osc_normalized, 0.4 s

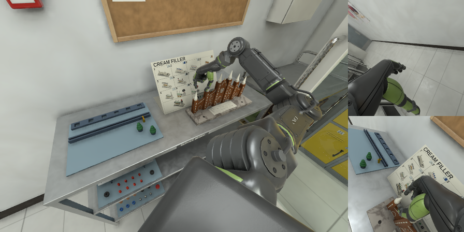R 302 -587 199, 0 12 -99, 99 14 2, 21, tips 15 22 124, 15 72 126, 7 44 74, -10 40 66, -22 39 59. L 269 482 256, 1 1 -100, -85 -53 -1, 96, tips 15 12 123, 21 -106 124, 4 -106 125, -13 -107 122, -28 -104 102. Base. Head -52 46. Camera 69 -64 565, 43 -55 -72, -79 -61 0

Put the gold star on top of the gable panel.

[0.233, 0.431, -0.113, -0.047, -0.008, 0.428, 0.57, 0.000, 0.000, 0.000, 0.000, 0.000, 0.000, 0.000, 0.000, 0.000, 0.000, 0.000, 0.000, 0.000, 0.000, 0.000, 0.000, 0.000, 0.000, 0.000, 0.000, 0.000, -1.00, 0.000, 0.000, 0.000, 0.000, 0.000, 0.000, 0.000, 0.000, 0.000, 0.000, 0.000, 0.000, 0.000, 0.000, 0.000, 0.000, 0.000, 0.000, 0.000, 0.000]
